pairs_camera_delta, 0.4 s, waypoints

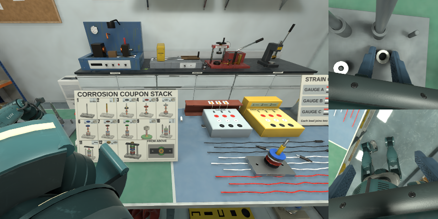R 292 14 76, 0 83 56, 72 39 -57, 110. L -576 89 718, 6 45 89, 99 8 -11, 28. Base. Head 44 34. Camera 503, 0 -83 -56

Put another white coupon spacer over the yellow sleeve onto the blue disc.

L: position x=+0 y=-4 z=-2 rotation rx=-0.1 ry=+0.0 rz=+0.0 grip=-14 | base forward=+0 left=+0 turn_left=+0.0
